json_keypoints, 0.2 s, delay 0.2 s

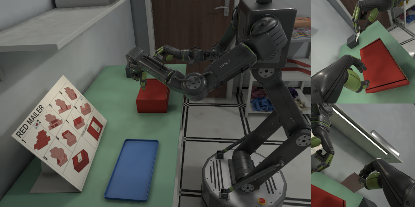R 513 -88 1019, 86 1 -51, 51 0 86, 0, tips 15 41 125, 23 53 125, 6 51 126, -10 43 56, -22 42 51. L 559 83 955, 0 0 -100, -21 98 0, 30, tips 15 -24 124, 24 -69 125, 6 -69 125, -10 -40 67, -22 -39 60. Base. Camera 308 1133 1517, 16 -83 -53, -99 -13 -8
{"right": {"points": [410.0, -89.4, 1079.8, 508.1, -87.7, 1009.9, 518.3, -87.6, 1027.1], "thumb": [15.1, 41.1, 124.5], "index": [23.5, 53.3, 124.8], "middle": [6.2, 51.3, 125.6], "ring": [-10.1, 42.8, 55.8], "little": [-22.1, 41.9, 51.0]}, "left": {"points": [559.1, 83.5, 1075.0, 553.4, 107.6, 954.9, 563.7, 58.7, 955.0], "thumb": [15.0, -24.2, 124.3], "index": [23.7, -69.0, 125.5], "middle": [6.3, -69.3, 125.4], "ring": [-10.0, -40.0, 66.6], "little": [-21.6, -38.7, 59.7]}, "base": [0.0, 0.0, 0.000]}

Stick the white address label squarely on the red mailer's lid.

{"right": {"points": [388.5, -20.2, 1056.4, 493.9, -17.6, 998.3, 502.1, -17.6, 1016.5], "thumb": [14.3, 51.0, 121.2], "index": [22.4, 49.4, 123.1], "middle": [5.6, 45.3, 122.4], "ring": [-10.2, 43.0, 55.6], "little": [-21.7, 41.9, 51.1]}, "left": {"points": [559.2, 84.2, 1074.2, 553.5, 108.4, 954.2, 563.6, 59.4, 954.3], "thumb": [15.0, -24.4, 124.5], "index": [23.8, -69.0, 125.1], "middle": [6.3, -69.5, 125.6], "ring": [-10.0, -40.0, 65.9], "little": [-21.4, -38.6, 59.6]}}
